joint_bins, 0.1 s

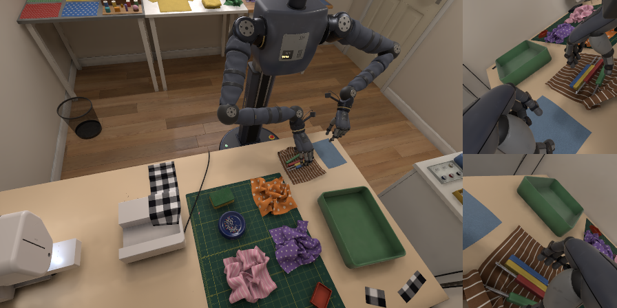R joints 52 24 -93 110 7 -77 83, 457 5 795, 11 2 -99, 97 21 11, 73, tips 15 3 125, 21 91 125, 4 91 126, -12 91 122, -28 93 108. L joints 42 71 -87 130 0 -37 83, 395 182 828, 11 -24 -96, -94 30 -18, 25, tips 15 -19 124, 15 -75 125, 6 -43 74, -10 -40 66, -22 -39 60. Torso joints 709. Base. Camera 954 -574 1677, -54 23 -81, 28 96 8

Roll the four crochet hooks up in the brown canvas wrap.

130 127 129 125 137 131 123 193 128 128 128 128 128 128 128 128 128 128 128 128 128 128 128 128 128 128 128 128 128 128 66 128 128 128 128 128 128 128 128 128 128 128 128 128 128 128 128 128 128 128
